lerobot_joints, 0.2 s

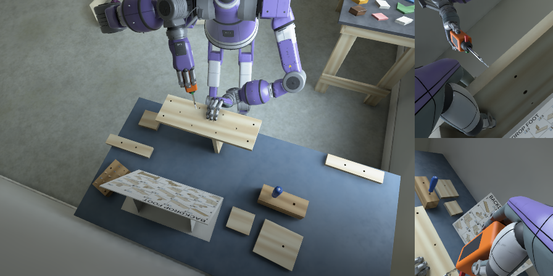R joints 143 44 -75 115 88 -91 57, 459 -90 456, 3 0 -100, 96 28 2, 35, tips 12 22 124, 22 71 125, 5 73 126, -13 73 122. L joints 71 27 -105 101 -92 -84 106, 462 -38 173, 97 -25 -3, 3 22 -98, 12, tips 16 -32 125, 22 -61 125, 5 -58 125, -13 -55 121. Torso joints 420. Base. Camera 1005 95 1194, -40 -12 -91, -12 99 -8
{"right_j1.pos": 142.6, "right_j2.pos": 43.9, "right_j3.pos": -75.1, "right_j4.pos": 114.9, "right_j5.pos": 88.4, "right_j6.pos": -90.8, "right_j7.pos": 56.7, "right_grip.pos": 37, "right_thumb_x.pos": 12.2, "right_thumb_y.pos": 22.2, "right_thumb_z.pos": 123.8, "right_index_x.pos": 22.2, "right_index_y.pos": 71.4, "right_index_z.pos": 125.1, "right_middle_x.pos": 5.2, "right_middle_y.pos": 73.3, "right_middle_z.pos": 125.7, "right_ring_x.pos": -12.8, "right_ring_y.pos": 73.3, "right_ring_z.pos": 121.7, "left_j1.pos": 70.7, "left_j2.pos": 26.7, "left_j3.pos": -105.2, "left_j4.pos": 100.5, "left_j5.pos": -91.8, "left_j6.pos": -84.4, "left_j7.pos": 105.7, "left_grip.pos": 13, "left_thumb_x.pos": 16.4, "left_thumb_y.pos": -32.3, "left_thumb_z.pos": 124.8, "left_index_x.pos": 21.9, "left_index_y.pos": -60.6, "left_index_z.pos": 125.3, "left_middle_x.pos": 5.4, "left_middle_y.pos": -58.1, "left_middle_z.pos": 124.8, "left_ring_x.pos": -12.5, "left_ring_y.pos": -54.8, "left_ring_z.pos": 121.1, "t1.pos": 420.4, "forward.pos": 0.0, "left.pos": 0.0, "turn_left.pos": 0.0}

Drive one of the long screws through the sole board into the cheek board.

{"right_j1.pos": 142.3, "right_j2.pos": 36.5, "right_j3.pos": -74.6, "right_j4.pos": 113.4, "right_j5.pos": 88.1, "right_j6.pos": -89.8, "right_j7.pos": 58.7, "right_grip.pos": 21, "right_thumb_x.pos": 20.9, "right_thumb_y.pos": 72.2, "right_thumb_z.pos": 97.7, "right_index_x.pos": 20.0, "right_index_y.pos": 38.7, "right_index_z.pos": 112.0, "right_middle_x.pos": 4.8, "right_middle_y.pos": 53.1, "right_middle_z.pos": 118.5, "right_ring_x.pos": -12.7, "right_ring_y.pos": 72.5, "right_ring_z.pos": 121.6, "left_j1.pos": 70.8, "left_j2.pos": 26.8, "left_j3.pos": -105.2, "left_j4.pos": 100.8, "left_j5.pos": -92.0, "left_j6.pos": -84.3, "left_j7.pos": 105.5, "left_grip.pos": 0, "left_thumb_x.pos": 18.1, "left_thumb_y.pos": -85.3, "left_thumb_z.pos": 89.8, "left_index_x.pos": 18.9, "left_index_y.pos": -29.9, "left_index_z.pos": 108.7, "left_middle_x.pos": 4.9, "left_middle_y.pos": -45.4, "left_middle_z.pos": 118.1, "left_ring_x.pos": -11.5, "left_ring_y.pos": -47.7, "left_ring_z.pos": 117.9, "t1.pos": 420.4, "forward.pos": 0.0, "left.pos": 0.0, "turn_left.pos": 0.0}
